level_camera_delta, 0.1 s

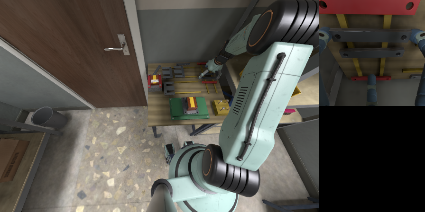R 360 617 555, 0 97 24, -87 -12 48, 120, tips 0 -73 147, 59 35 147, -54 31 148. Base. Camera 1492, 0 91 42, 100 0 0

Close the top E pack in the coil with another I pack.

R500500500500500500480t500511501i490492501m508495501 B500500500
